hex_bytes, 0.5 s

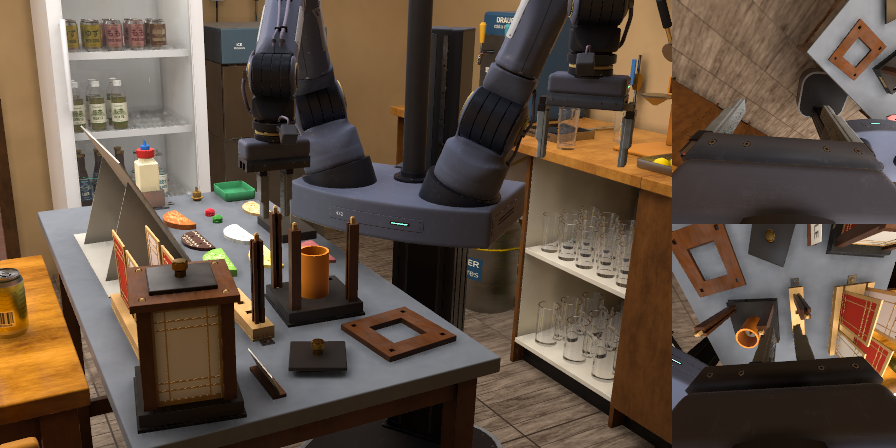R -101 364 1206, -1 100 0, -91 -1 -42, 26. L 379 246 1124, 0 100 0, -88 0 48, 110. Base. Camera 584, 0 31 95, 100 -1 0

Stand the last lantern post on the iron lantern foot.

85597D84D8127F07ADC42807802801800800800000800800800
